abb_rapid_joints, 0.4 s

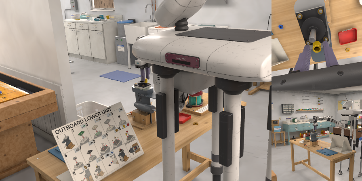R joints 75 108 -86 85 -73 96 7, 717 -288 309, 0 0 -100, 7 -100 0, 28. Torso joints 655. Base. Camera -610 892 858, 73 -60 -33, -65 -75 -7
MoveAbsJ [75.4,107.6,-85.8,84.8,-72.9,95.6,7.0], vmax, fine, tool0;
g_MoveTo 28.5;
Set_torso [655.4];
Set_base [0.0,0.0,0.0];

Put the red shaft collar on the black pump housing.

MoveAbsJ [73.5,109.8,-84.2,85.0,-70.7,97.1,10.4], vmax, fine, tool0;
g_MoveTo 33.5;
Set_base [-0.2,-0.1,0.0];
